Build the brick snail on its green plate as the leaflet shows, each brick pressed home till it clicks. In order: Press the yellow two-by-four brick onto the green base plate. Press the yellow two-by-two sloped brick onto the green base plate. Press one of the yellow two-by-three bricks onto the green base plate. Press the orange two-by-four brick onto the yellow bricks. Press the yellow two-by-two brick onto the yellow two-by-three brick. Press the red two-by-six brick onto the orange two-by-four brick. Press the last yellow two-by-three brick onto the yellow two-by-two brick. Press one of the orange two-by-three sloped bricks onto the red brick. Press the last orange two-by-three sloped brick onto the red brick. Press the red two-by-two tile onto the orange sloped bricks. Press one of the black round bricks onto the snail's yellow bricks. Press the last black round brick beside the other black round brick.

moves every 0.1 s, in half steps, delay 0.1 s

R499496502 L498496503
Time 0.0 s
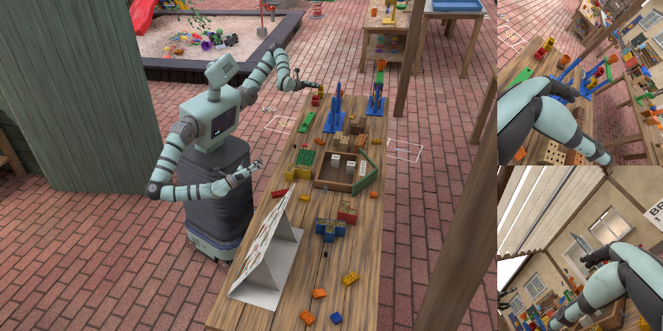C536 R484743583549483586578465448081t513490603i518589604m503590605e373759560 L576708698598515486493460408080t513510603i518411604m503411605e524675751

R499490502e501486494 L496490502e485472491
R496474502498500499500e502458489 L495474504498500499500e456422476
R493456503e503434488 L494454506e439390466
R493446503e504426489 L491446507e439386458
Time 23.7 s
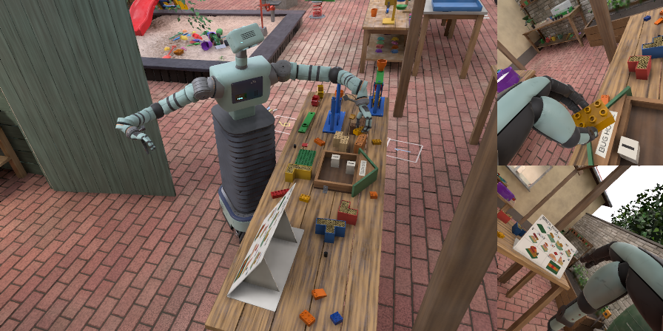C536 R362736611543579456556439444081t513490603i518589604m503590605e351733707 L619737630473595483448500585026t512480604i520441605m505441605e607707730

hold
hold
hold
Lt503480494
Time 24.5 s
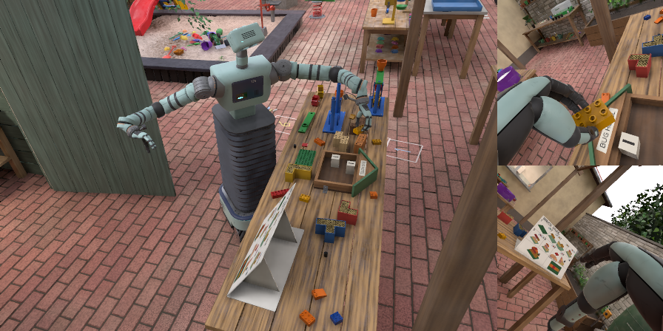C536 R362736612543579456556439444081t513490603i518589604m503590605e351733708 L619737631473595483448500585026t513480604i520441605m505441605e607707731

hold
hold
L501504479500514500500
L501512456500528500500
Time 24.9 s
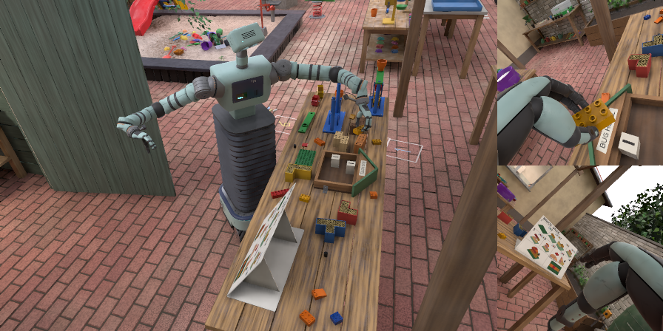C536 R362736611543579456556439444081t513490603i518589604m503590605e351733708 L619737630473595484449500586026t513480604i520441605m505441605e607708728

L499516443500534500500
L496516441498536499500
L484516446498536499500
L470514456498534499500
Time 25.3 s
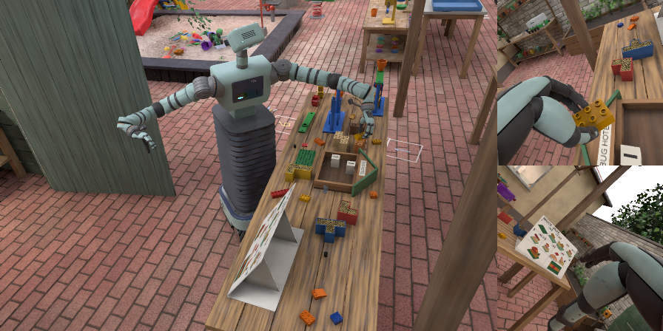C536 R363736611543579456556439444081t513490603i518589604m503590605e351733708 L619741618469595492474500597026t513480604i520441605m505441605e599711709

L456510476499534497500
L445508495501536498500
L443504510500536500500
L444500520500534500500
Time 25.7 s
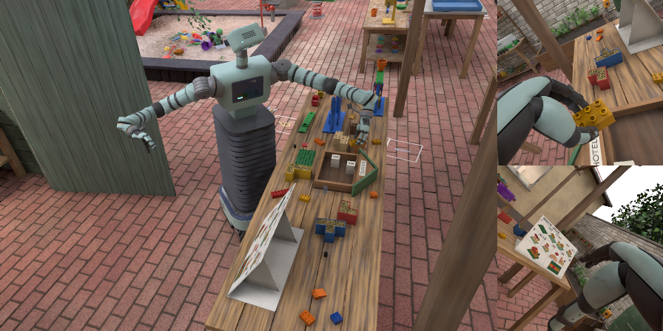C536 R362736611543579456556439444081t513490603i518589604m503590605e351733708 L608744613469595500501500600026t513480604i520441605m505441605e595713703

L445500525500536500500
L447504529499536502500
L448508532499536502500
L450510533502536501500
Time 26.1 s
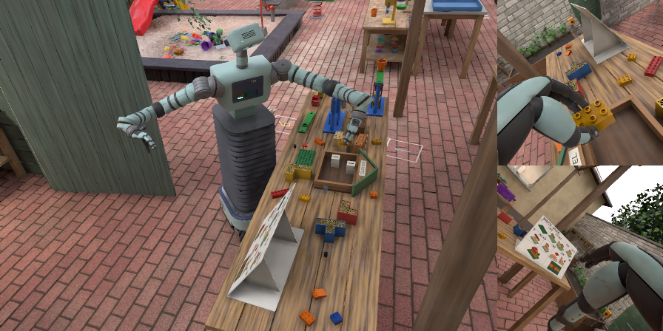C536 R362736611543579456556439444081t513490603i518589604m503590605e351733708 L596745619470595508528501596026t513480604i520441605m505441605e596717705

L453514535502536501500
L454518538502536501500
L456520539500536500500
L458524538500536500500
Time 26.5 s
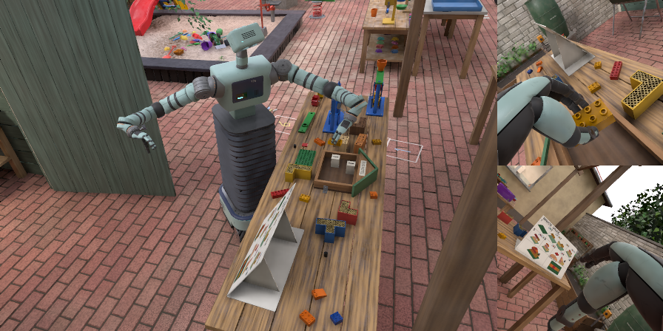C536 R362736611543579456556439444081t513490603i518589604m503590605e351733708 L585749626474595516554500584026t513480604i520441605m505441605e596721708

L461526537502536501500
L461530537502536501500
L463530538502534501500
L465532539502534501500
